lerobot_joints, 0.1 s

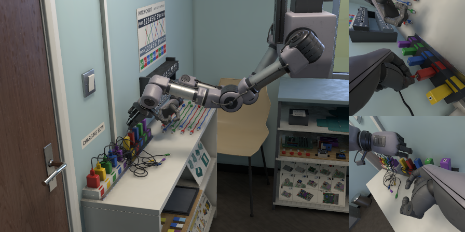R joints 25 -11 83 45 -79 16, 568 13 104, -30 82 -48, 95 26 -15, 9, tips 16 29 108, 22 64 110, 5 43 74, -11 40 66, -27 38 59. L joints 47 -8 58 30 -72 -112, 739 106 125, 69 1 -72, 13 98 14, 5, tips 21 -40 124, 21 -54 122, 5 -66 125, -11 -33 67, -26 -32 61. Torso joints 457. Base. Camera 432 1818 785, 6 -94 -34, -100 -6 -3
{"right_j1.pos": 24.5, "right_j2.pos": -10.6, "right_j3.pos": 82.9, "right_j4.pos": 45.3, "right_j5.pos": -78.9, "right_j6.pos": 15.8, "right_grip.pos": 10, "right_thumb_x.pos": 15.5, "right_thumb_y.pos": 29.1, "right_thumb_z.pos": 108.4, "right_index_x.pos": 22.4, "right_index_y.pos": 63.9, "right_index_z.pos": 109.8, "right_middle_x.pos": 5.0, "right_middle_y.pos": 43.2, "right_middle_z.pos": 74.4, "right_ring_x.pos": -11.3, "right_ring_y.pos": 40.0, "right_ring_z.pos": 65.9, "right_little_x.pos": -27.1, "right_little_y.pos": 37.9, "right_little_z.pos": 59.1, "left_j1.pos": 47.2, "left_j2.pos": -7.5, "left_j3.pos": 58.5, "left_j4.pos": 29.8, "left_j5.pos": -71.6, "left_j6.pos": -112.3, "left_grip.pos": 5, "left_thumb_x.pos": 21.1, "left_thumb_y.pos": -40.0, "left_thumb_z.pos": 124.1, "left_index_x.pos": 21.1, "left_index_y.pos": -54.2, "left_index_z.pos": 122.1, "left_middle_x.pos": 5.0, "left_middle_y.pos": -65.6, "left_middle_z.pos": 125.5, "left_ring_x.pos": -10.6, "left_ring_y.pos": -32.7, "left_ring_z.pos": 67.4, "left_little_x.pos": -25.9, "left_little_y.pos": -32.2, "left_little_z.pos": 60.6, "t1.pos": 457.2, "forward.pos": 0.0, "left.pos": 0.0, "turn_left.pos": 0.0}

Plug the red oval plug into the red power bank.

{"right_j1.pos": 24.6, "right_j2.pos": -10.6, "right_j3.pos": 82.9, "right_j4.pos": 45.3, "right_j5.pos": -78.9, "right_j6.pos": 15.8, "right_grip.pos": 11, "right_thumb_x.pos": 15.5, "right_thumb_y.pos": 29.1, "right_thumb_z.pos": 108.5, "right_index_x.pos": 22.8, "right_index_y.pos": 63.9, "right_index_z.pos": 109.8, "right_middle_x.pos": 5.0, "right_middle_y.pos": 43.2, "right_middle_z.pos": 73.7, "right_ring_x.pos": -11.4, "right_ring_y.pos": 40.4, "right_ring_z.pos": 66.3, "right_little_x.pos": -27.2, "right_little_y.pos": 37.9, "right_little_z.pos": 59.1, "left_j1.pos": 47.3, "left_j2.pos": -7.4, "left_j3.pos": 58.2, "left_j4.pos": 29.9, "left_j5.pos": -71.5, "left_j6.pos": -112.4, "left_grip.pos": 0, "left_thumb_x.pos": 25.5, "left_thumb_y.pos": -74.0, "left_thumb_z.pos": 104.6, "left_index_x.pos": 18.9, "left_index_y.pos": -30.5, "left_index_z.pos": 108.4, "left_middle_x.pos": 5.0, "left_middle_y.pos": -65.8, "left_middle_z.pos": 125.5, "left_ring_x.pos": -11.0, "left_ring_y.pos": -32.7, "left_ring_z.pos": 67.5, "left_little_x.pos": -25.8, "left_little_y.pos": -32.8, "left_little_z.pos": 60.3, "t1.pos": 457.2, "forward.pos": 0.0, "left.pos": 0.1, "turn_left.pos": 0.0}
